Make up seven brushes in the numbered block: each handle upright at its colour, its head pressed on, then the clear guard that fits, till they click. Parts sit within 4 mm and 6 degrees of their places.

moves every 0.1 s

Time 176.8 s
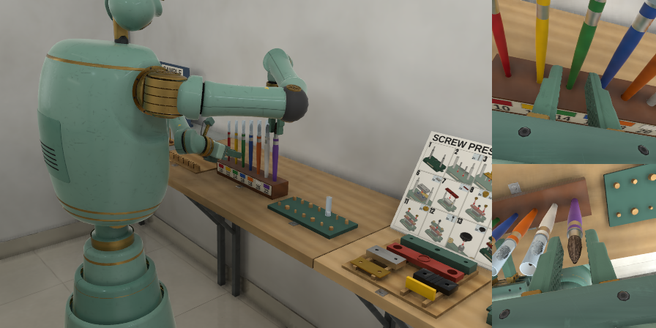C519 R522612639500600501563501422026e526574568 L491641668573537557562500421026e421601700

R499466499
R499467499
R502475498
R508487490
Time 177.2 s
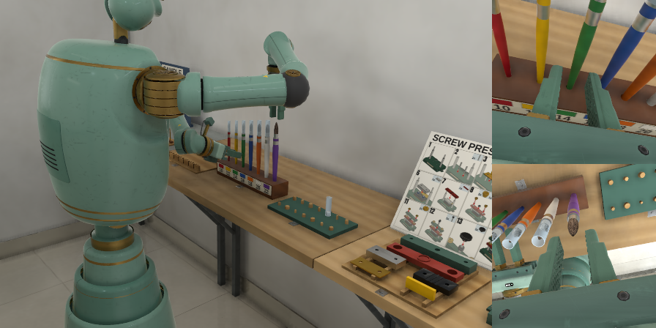C519 R522600639500600501563501422026e526564568 L491641668573537557562500421026e421601700

R515500481
R524515471e504518473
R530527465
R531537462
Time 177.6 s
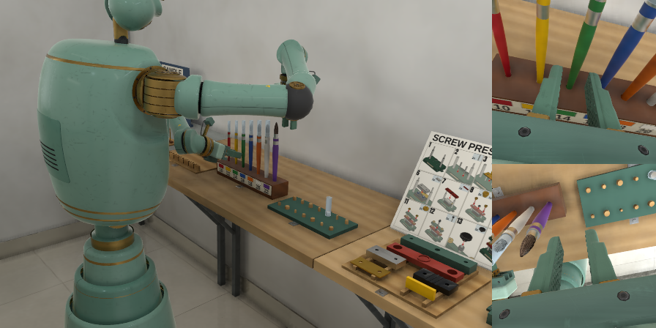C519 R533607626500600501563501422026e527570558 L491641668573537557562500421026e421601700

R530542463
R530545463
R531545463
R531545463
